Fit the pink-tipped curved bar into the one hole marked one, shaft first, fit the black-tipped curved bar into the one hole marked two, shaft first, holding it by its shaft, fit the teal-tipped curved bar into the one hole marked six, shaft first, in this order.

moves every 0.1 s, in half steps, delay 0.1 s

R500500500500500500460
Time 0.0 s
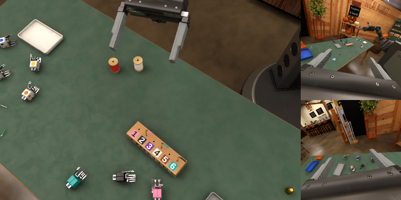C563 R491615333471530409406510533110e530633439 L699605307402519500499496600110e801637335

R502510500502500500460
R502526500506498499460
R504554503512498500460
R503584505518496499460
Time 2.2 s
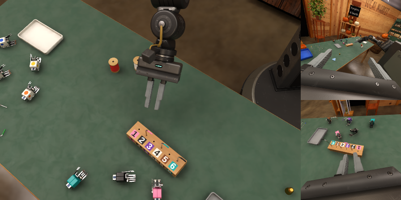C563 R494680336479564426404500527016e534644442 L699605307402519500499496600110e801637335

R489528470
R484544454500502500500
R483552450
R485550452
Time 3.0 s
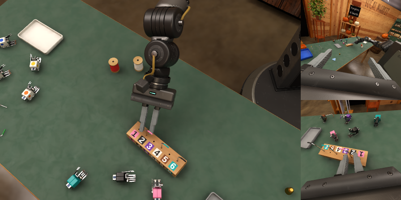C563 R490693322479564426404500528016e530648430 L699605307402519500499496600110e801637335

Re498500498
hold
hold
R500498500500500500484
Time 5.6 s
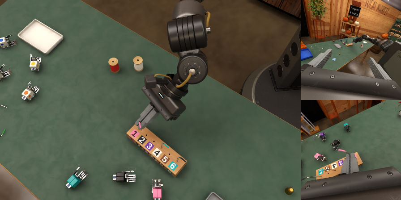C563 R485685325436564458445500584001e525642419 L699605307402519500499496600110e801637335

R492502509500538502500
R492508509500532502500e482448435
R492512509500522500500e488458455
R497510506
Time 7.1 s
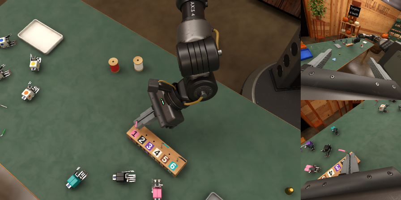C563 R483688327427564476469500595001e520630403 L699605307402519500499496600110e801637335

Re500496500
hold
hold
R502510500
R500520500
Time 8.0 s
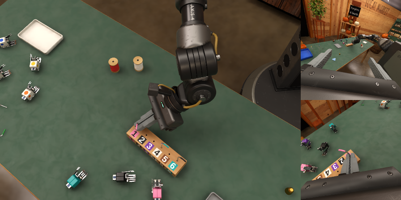C563 R483694327427564476469500595001e520628402 L699605307402519500499496600110e801637335

hold
hold
hold
R500502500500500500514
hold
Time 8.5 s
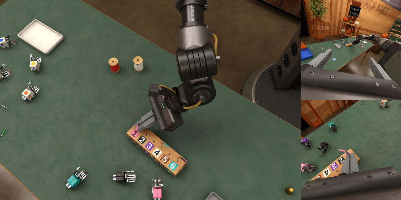C563 R484694327427564476469500595001e520628402 L699605307402519500499496600110e801637335

hold
hold
R500498500
hold
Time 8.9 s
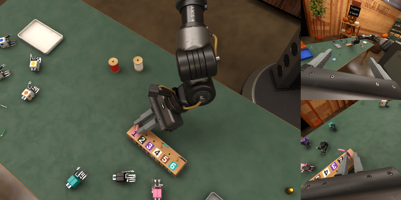C563 R483695327427564476469500595015e520628402 L699605307402519500499496600110e801638335

hold
hold
R509492504
R521482506
R539468507500498500500e498486491
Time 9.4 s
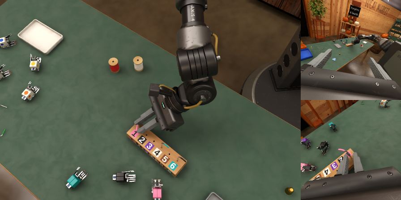C563 R484694327427564476469500595015e520628402 L699605307402519500499496600110e801637335

R552462504500496498500e498470477
R568466484502486498500e498464465
R579478460502478498500e499470453
R585490439503470496500
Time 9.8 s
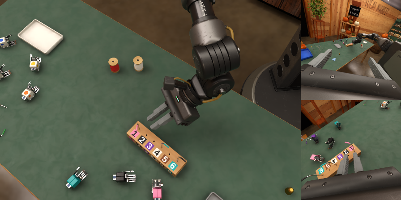C563 R495687326429564471463500593015e519624400 L699605307402519500499496600110e801637335

R587498429503468496500
R583500428503466496500
R574502432503470496500
R544508449501478496500
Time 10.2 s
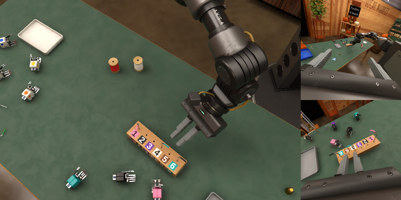C563 R511687313438566458444500583015e520621390 L699606306402519500499496600110e801637335

R516514466
R499512486
R497506495
hold
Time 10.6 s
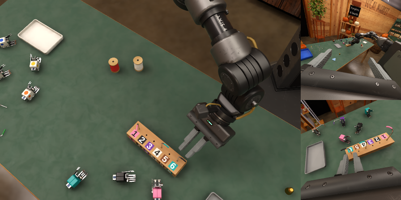C563 R515689307442567454438500579015e520620386 L699605307402519500499496600110e801637335

hold
hold
R495504495
R489512492
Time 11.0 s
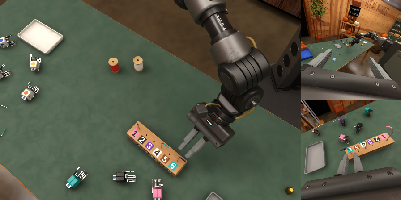C563 R515689307442567454438500579015e520620386 L699605307402519500499496600110e801637335

R482520486
R481524484
R480522486
R484516489
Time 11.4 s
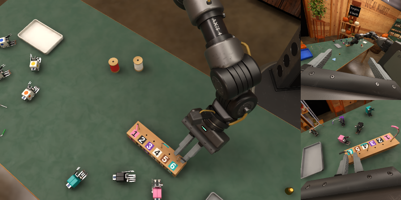C563 R511693304442567454439500579015e520620386 L699605307402519500499496600110e801637335

R491508494
hold
hold
hold
hold
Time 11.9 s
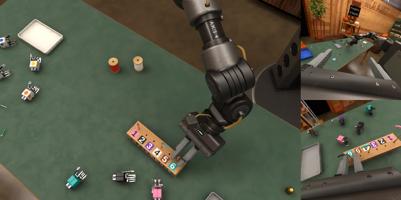C563 R510694303442567454438500579015e520621385 L699605307402519500499496600110e801637335

R500500500500500500484
hold
hold
hold
hold
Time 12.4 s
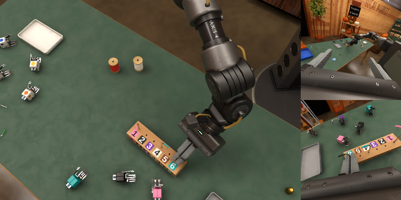C563 R510694303442567454438500579002e520621385 L699605307402519500499496600110e801637335

hold
R500486500
R500472500
R502458500
R501454504
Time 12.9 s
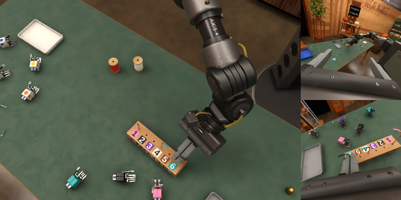C563 R510691303442567454438500579002e520620386 L699605307402519500499496600110e801637335

R501458525
R499468549
R483484570e497520583
R461494578
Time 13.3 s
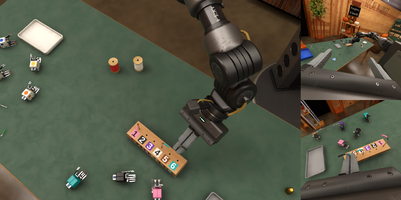C563 R510684309442567454438500579002e519620391 L699606306402519500499496600110e801637335

R438504572
R428506558
R431512534e511520573
R439514513e509518540
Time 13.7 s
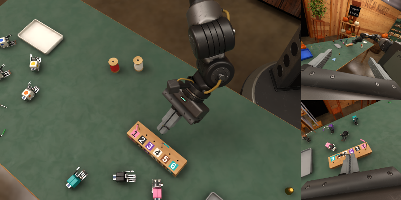C563 R498685322442567454439500579002e520625411 L699605307402519500499496600110e801638335

R451514499
R462512495
R480506496
R492502499
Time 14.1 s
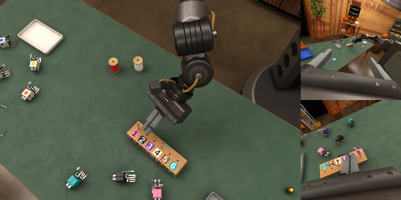C563 R489687322442567454438500579002e521627416 L699605306402519500499496600110e801638335

hold
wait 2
R502502500
hold
R502504500
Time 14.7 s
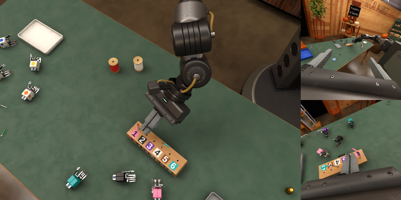C563 R489687322442567454438500579002e521627416 L699605307402519500499496600110e801637335

R500506500
R500508500
R500508500
hold
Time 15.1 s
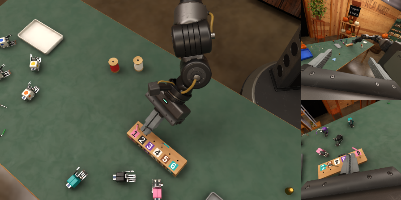C563 R489689322442567454438500579002e521627416 L699605307402519500499496600110e801637335

hold
hold
R500510500
R500520500
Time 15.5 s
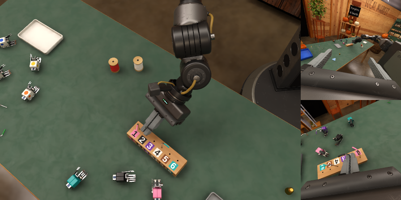C563 R489689322442567454438500579002e521627416 L699605307402519500499496600110e801637335

R500526500
R500524500
R500516500
R502508502
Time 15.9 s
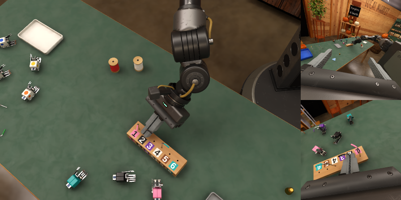C563 R489694322441567454439500579002e521627415 L699605307402519500499496600110e801637335

hold
hold
hold
hold
R500502500502500500514
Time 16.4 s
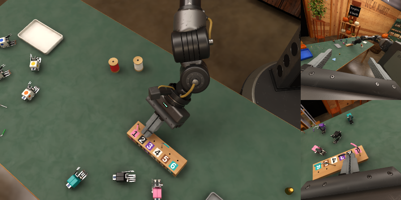C563 R489694322441567454438500579002e521627415 L699605307402519500499496600110e801637335

Re500508500
hold
hold
hold
